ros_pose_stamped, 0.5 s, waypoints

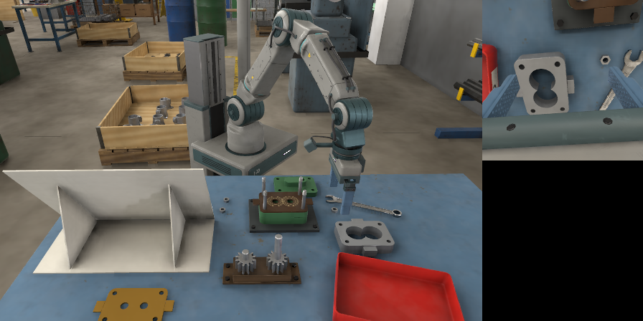R 560 -215 117, 1 0 -100, -66 75 0, 108. Base. Camera 837 -902 635, -57 64 -51, 75 66 -1
pose: {position: {x: 0.5602, y: -0.2146, z: 0.1167}, orientation: {x: -0.353, y: 0.936, z: -0.001, w: 0.003}}
gripper: {position: 0.1079}
base: {forward: 0.0000, left: 0.0000, turn_left: 0.000}

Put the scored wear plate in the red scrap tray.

pose: {position: {x: 0.4256, y: -0.2556, z: 0.1333}, orientation: {x: -0.353, y: 0.936, z: 0.000, w: 0.000}}
